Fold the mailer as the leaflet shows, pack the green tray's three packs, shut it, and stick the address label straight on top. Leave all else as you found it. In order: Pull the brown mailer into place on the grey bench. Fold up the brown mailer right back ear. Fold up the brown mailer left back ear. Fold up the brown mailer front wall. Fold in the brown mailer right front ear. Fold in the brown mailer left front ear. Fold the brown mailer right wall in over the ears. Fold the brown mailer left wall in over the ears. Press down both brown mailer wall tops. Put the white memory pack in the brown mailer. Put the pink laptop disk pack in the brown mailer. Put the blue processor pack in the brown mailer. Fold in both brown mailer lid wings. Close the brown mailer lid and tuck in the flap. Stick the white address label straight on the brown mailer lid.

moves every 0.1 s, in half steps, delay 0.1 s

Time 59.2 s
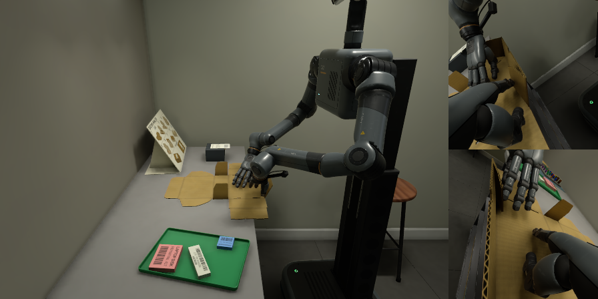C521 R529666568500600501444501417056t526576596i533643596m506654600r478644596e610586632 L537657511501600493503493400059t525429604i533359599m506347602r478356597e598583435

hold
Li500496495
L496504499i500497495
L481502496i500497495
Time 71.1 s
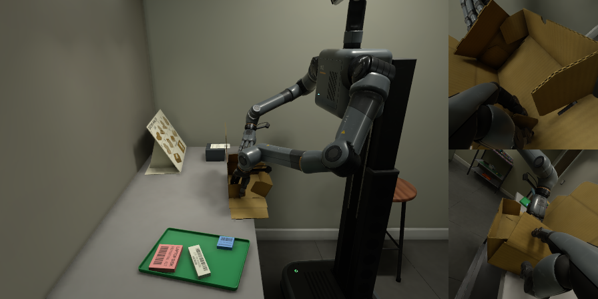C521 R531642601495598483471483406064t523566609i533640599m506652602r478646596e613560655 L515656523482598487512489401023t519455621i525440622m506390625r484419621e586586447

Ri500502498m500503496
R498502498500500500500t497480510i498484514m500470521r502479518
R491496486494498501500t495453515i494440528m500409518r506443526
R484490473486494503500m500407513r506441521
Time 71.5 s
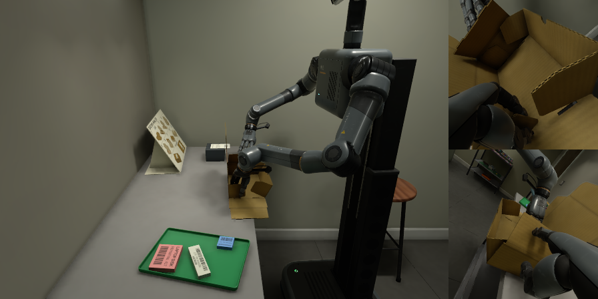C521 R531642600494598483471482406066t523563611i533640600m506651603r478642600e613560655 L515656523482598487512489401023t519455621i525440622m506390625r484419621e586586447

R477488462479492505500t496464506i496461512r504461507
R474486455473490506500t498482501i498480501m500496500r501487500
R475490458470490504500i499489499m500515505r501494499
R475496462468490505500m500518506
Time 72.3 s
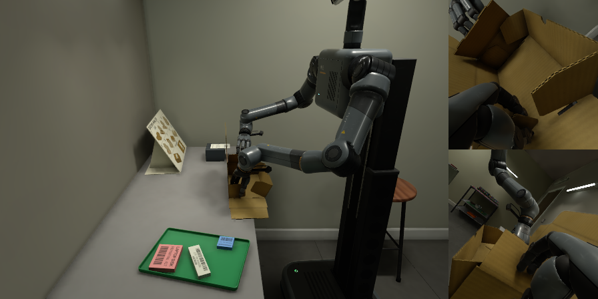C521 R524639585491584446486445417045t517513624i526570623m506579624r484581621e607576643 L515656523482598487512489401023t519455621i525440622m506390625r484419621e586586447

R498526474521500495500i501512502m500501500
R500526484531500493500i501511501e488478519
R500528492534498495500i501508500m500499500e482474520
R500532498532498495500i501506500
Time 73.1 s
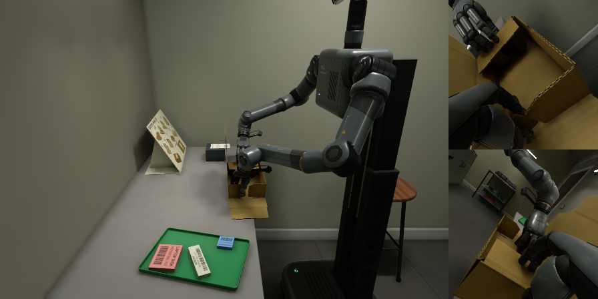C521 R523644580495594467487467407054t517512624i527584625m506583623r484581621e601573646 L515656523482598487512489401023t519455621i525440622m506389625r484419621e586586447

Ri500497500 Lt500499500i500496499m500491498r499492500
Ri500496500m500497503 Lt500496499i501494499m500486495r499486500
Rm500497503 Lt500494498i501492500r499486500
Rm500497503 Lt500492496i501487502m500486494r499486498
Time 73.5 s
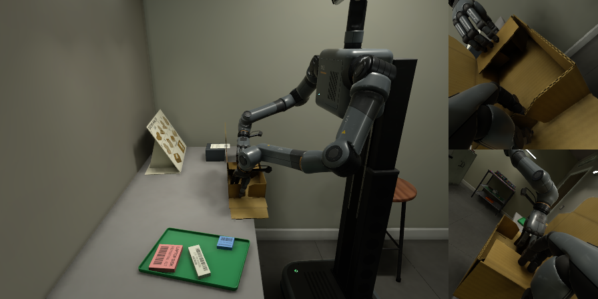C521 R523644580494594467487466407053t517512624i527582625m506582624r484581621e602573646 L515656523482597487512489401026t519454621i525437621m506387625r484412621e586586447

Ri500498500 Lt501492496i501487503m500486494r499486497
Lt501495497i501486502m500486493r499486497
Lt502498498m500487492r499486496
Lt502501499m500489493r499486495
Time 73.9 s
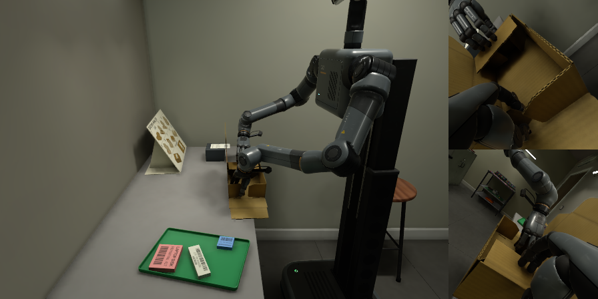C521 R523644581494594466487466407052t517512624i527580625m506582625r484581621e602573646 L515657523483597486512487402033t519449618i526430622m506369617r482394619e586586447

Lt503503499i501486501r499487494
Rm500497502 Lt502504500m500495497r499487493
Lt500503501m500496498r499487492
Ri500501500m500496502 Lt498502502i501487501m500496497r499488492
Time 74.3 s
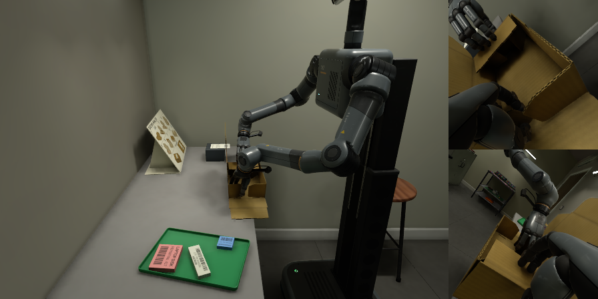C521 R523644580494594466487466407052t517512624i527580625m506582625r484581621e602573646 L515657522483597485512487402041t521451617i526428622m506358610r480378612e585585447

Lt497501503i501487502m500496498r499491494
Lt498501502i501487501m500496497r499494496
Lt499501502i501487501m500497497r500496497
Lm500496496r500496497
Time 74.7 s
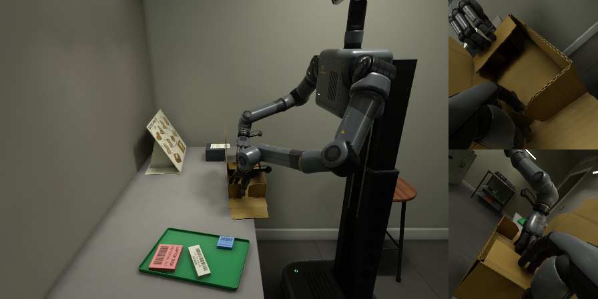C521 R523644580494594466487466407052t517512624i527580625m506582625r484581621e602573646 L515657522483597485512487402047t519453620i526427621m506352606r479365604e585585447

Li501487501r500496498
L500492502i501487501r500497498
L500466502i501487501r500497498
L494432501i501486500r500496496
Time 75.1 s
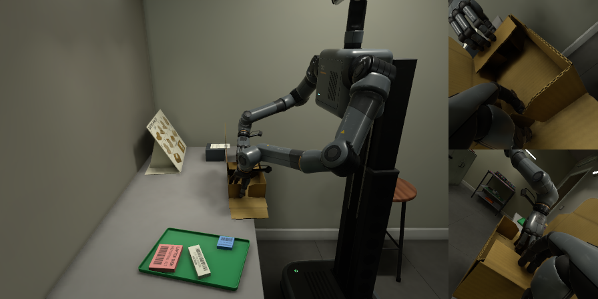C521 R523644580494594466487466407052t517512624i527581625m506582625r484581621e602573646 L516656523484598485511487402055t519454621i527419622m506348602r479360601e585585447

L496408501i501486499
Rm500496501 L512418487502490498500i501486498
L534448466505478493500i501486497
Rm500495501 L550474450506470489500i501486496
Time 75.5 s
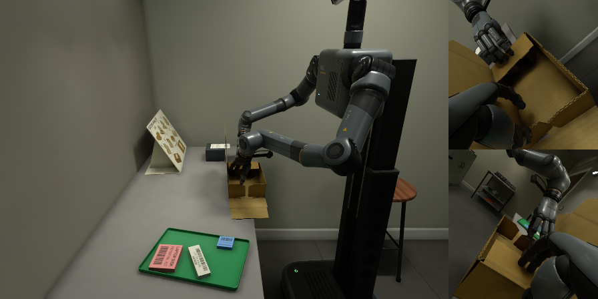C521 R523644581494594466487466407052t517512624i527581625m506582625r484581621e602573646 L517640522484598485514487402063t519454621i528402621m506348602r478356597e586582442

L557488444506466489500t500498499i501487496m500499500
L563494443508464488500t500499499i501487495m500499499
L567496442508462488500i501487494
L571498439508462488500t500499499i501487493e605486465
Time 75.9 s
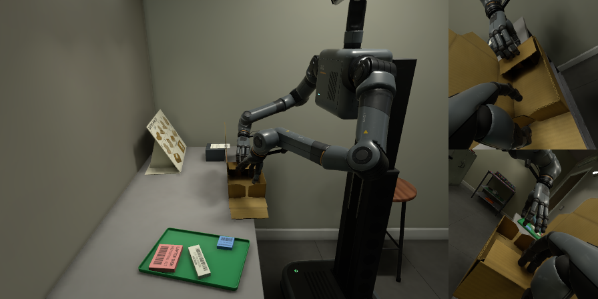C521 R523644580494594466487466407052t517512624i527581625m506582624r484581621e602573646 L530635510495599487536490407070t519453621i530385617m506347602r478356597e602581432

L574498437508464490500i501488492e614476467
L580506435507468494500t500499499i501488492
Rm500494502 L585514438508470498500i501489491
L582534443506474501500t500499499i501489490
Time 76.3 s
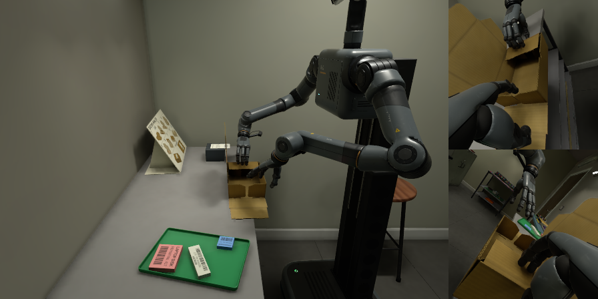C521 R523644580494594466487466407052t517512624i527581625m506582624r484581621e602573646 L547634497504600494559493420077t519452620i532369607m506347601r478356597e626576424

L577554448505480503500i501492492
Rm500495501 L570572454503484505500
L561586460503486505500t501499499
L543598472506488509500
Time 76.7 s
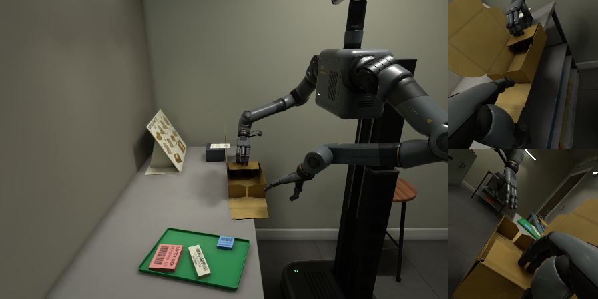C521 R523644580494594466487466407052t517512624i527581625m506581625r484581621e602573646 L564644486502600500572498431082t519451619i533358597m506347601r478356597e650566424

L525606482510488510500
L512610491513490513500
L503610495514492517500
L485584497509494514500
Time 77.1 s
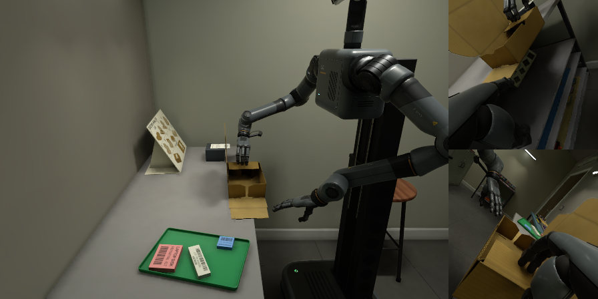C521 R523644580494594466487466407052t517512624i527581625m506581625r484581621e602573646 L571666482494600507578509438082t520451618i533358597m506347601r478356597e656569431

L462544496506496509500
L446516497503500505500
L438506497503500503500
L448476497502502500500
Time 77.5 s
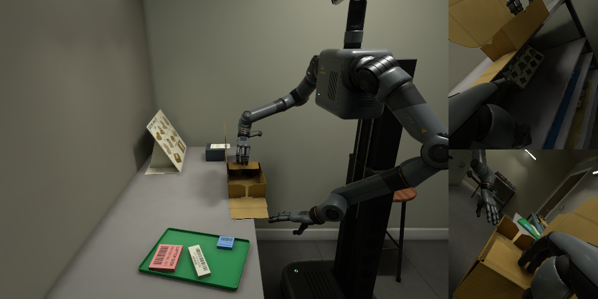C521 R523644580494594466487466407052t517512624i527581625m506581624r484581621e602573646 L565677481485598512578519440082t520451618i533358597m506347601r478356597e649576433

L471434496500504498500
L477406499495508495500
L472396502490512490500e486454454
L459394509487516487500m500499499e458456448
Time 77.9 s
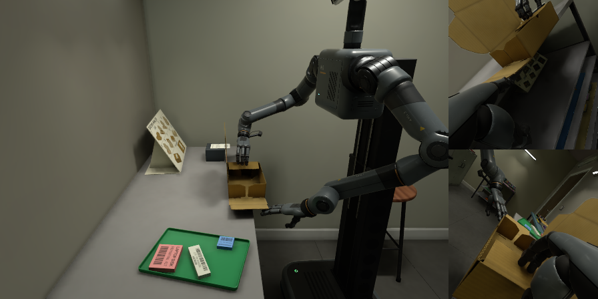C521 R523644580494594466487466407052t517512624i527581625m506581624r484581621e602573646 L558666480487598512576518438081t520451618i533358597m506348602r478356597e646572427

L453396518486520485500i500499498m500499499e433458447
L457412538489520486500i500496496e429478464
L466428559492520490500i501495493e435502485
L470454560497526497500i501494492m500501500
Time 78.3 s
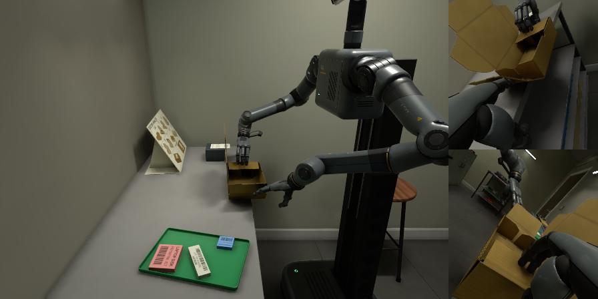C521 R523644580494594466487466407052t517512624i527581625m506581624r484581621e602573646 L550645484497600503568504427081t520451618i533359598m506346601r478356597e634565417

L469480548504532501500
L465498538507536503500i500497496
L465504534509538504500i500501502
L466510540515536505500i499505507
